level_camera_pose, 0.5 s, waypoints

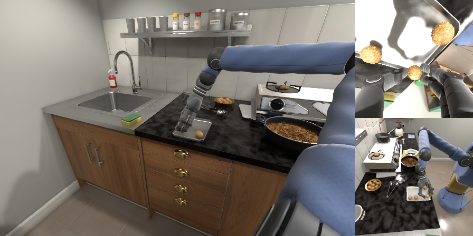R 15 374 679, -46 88 -11, 5 -10 -99, 27, tips 0 -25 176, 15 24 178, -15 24 178. Base. Head -43 26. Camera 422, 0 44 90, 100 0 0
R504594420454588489505490401027t500500500i500500500m500500500 B500500500 E500500

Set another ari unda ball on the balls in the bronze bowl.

R518584436452588502478490403012t500508498i500495499m500494498 E501501
